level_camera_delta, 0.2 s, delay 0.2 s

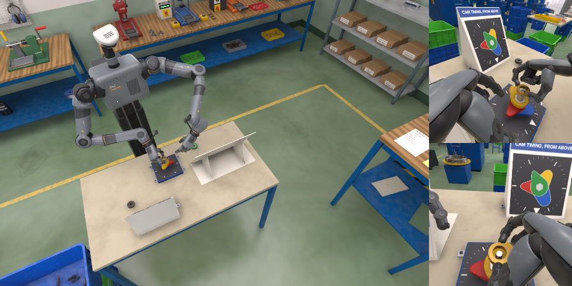R -383 1297 934, 49 86 13, 11 9 -99, 20, tips 18 21 108, 26 70 109, 6 44 66, -13 42 59. L -277 1243 990, -65 74 19, 14 -12 98, 43, tips 17 -6 124, 27 -87 125, 6 -44 75, -13 -40 66. Base. Camera 1415, -3 77 63, 100 4 0

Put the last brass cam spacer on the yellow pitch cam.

R500520501500500499496t500502499i500496499m500500501r500499501 L500500500500500500501t500500500i500500500m500500500r500500500 B500500500
